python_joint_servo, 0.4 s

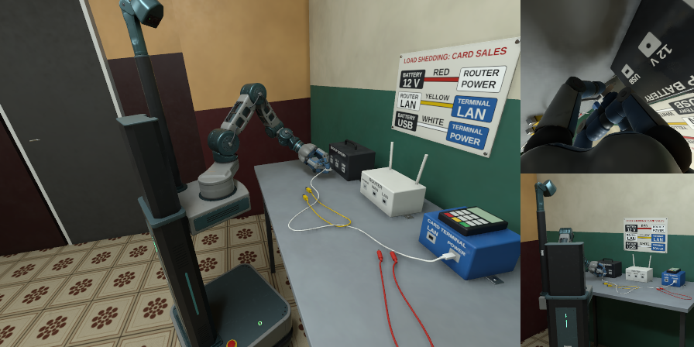R joints -46 45 39 120 55 -3 64, 564 -149 63, 26 -82 -52, 14 -50 86, 1, tips 0 -17 157, -23 0 97, 0 3 150, 15 0 128. Torso joints 548. Base. Camera -264 -824 497, 51 77 -39, 81 -58 -10
arm.servo_j([-0.800, 0.782, 0.676, 2.095, 0.962, -0.046, 1.123])
arm.gripper.move(0.001)
arm.move_thumb(0.000, -0.017, 0.157)
arm.move_index(-0.023, 0.000, 0.097)
arm.move_middle(0.000, 0.003, 0.150)
arm.move_ring(0.015, 0.000, 0.128)
torso.move(0.548)
base.move(0.000, 0.000, 0.000)

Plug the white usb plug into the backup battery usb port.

arm.servo_j([-0.762, 0.711, 0.893, 1.874, 1.118, 0.007, 1.196])
arm.gripper.move(0.000)
arm.move_thumb(0.000, 0.005, 0.144)
arm.move_index(-0.023, 0.000, 0.099)
arm.move_middle(0.000, -0.013, 0.140)
arm.move_ring(0.018, 0.000, 0.125)
